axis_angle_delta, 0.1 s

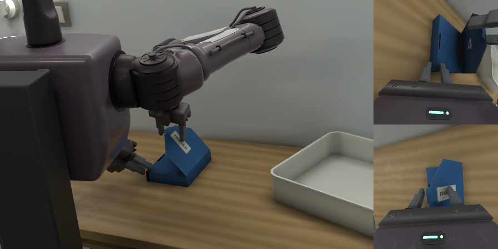R 486 -105 117, 37 12 -92, -16 -97 -19, 59. L 411 -35 39, 49 -58 -66, -15 -80 59, 22. Base. Camera -987 -602 802, 88 27 -39, 25 -96 -9

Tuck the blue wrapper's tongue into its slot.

right position: 0.4 2.2 -2.6; rotation: -0.98 0.21 0.00 9.0; gripper: 5.8
left position: 0.0 0.2 -0.6; rotation: 0.94 0.24 0.26 1.1; gripper: 2.0
base: 0.0 0.0 0.0
